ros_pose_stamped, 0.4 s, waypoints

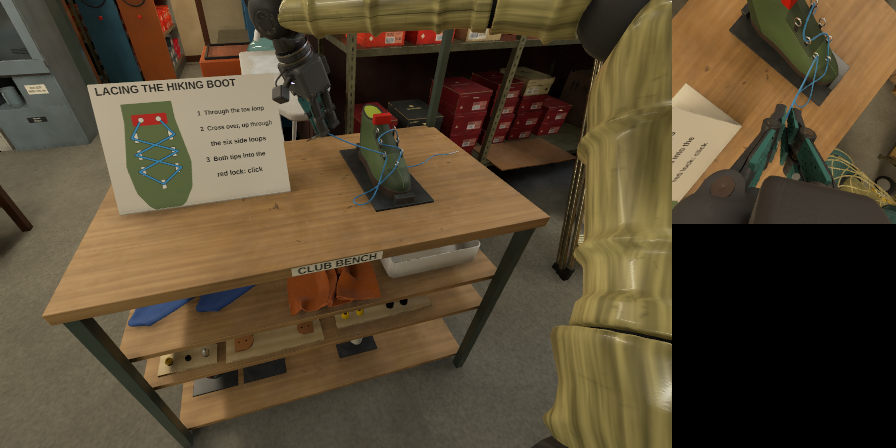R 766 -248 207, 11 -39 -91, -96 -30 1, 5. Camera 130 -31 472, 72 -28 -63, -36 -93 0
pose: {position: {x: 0.7660, y: -0.2478, z: 0.2067}, orientation: {x: 0.788, y: -0.580, z: 0.165, w: 0.126}}
gripper: {position: 0.0054}

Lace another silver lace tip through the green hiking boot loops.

pose: {position: {x: 0.7478, y: -0.2190, z: 0.3061}, orientation: {x: 0.854, y: -0.455, z: 0.217, w: 0.127}}
gripper: {position: 0.0004}
